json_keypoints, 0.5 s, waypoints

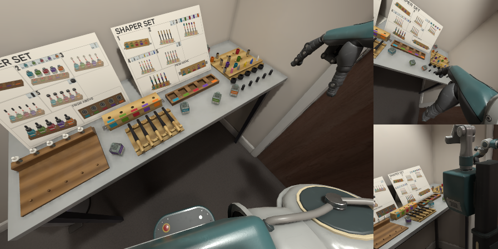R 334 -401 295, 0 0 -100, 100 0 0, 96, tips 15 -12 123, 24 105 124, 6 106 125, -10 40 66, -22 39 59. Base. Camera 119 -24 533, 54 -13 -83, -25 -97 0
{"arm": {"points": [333.9, -401.8, 415.3, 275.8, -401.5, 295.3, 391.8, -401.5, 295.3], "thumb": [15.1, -12.3, 123.0], "index": [23.7, 105.4, 124.3], "middle": [6.1, 106.3, 125.3], "ring": [-9.8, 40.0, 66.1], "little": [-21.6, 38.7, 59.4]}, "base": [0.0, 0.0, 0.000]}

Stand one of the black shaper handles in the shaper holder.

{"arm": {"points": [332.4, -401.0, 416.1, 274.4, -400.8, 296.1, 390.4, -400.8, 296.1], "thumb": [14.9, -12.0, 123.1], "index": [23.1, 105.6, 124.3], "middle": [5.9, 106.3, 125.3], "ring": [-9.8, 40.1, 66.0], "little": [-21.5, 38.6, 59.3]}, "base": [-54.8, 126.4, -0.123]}
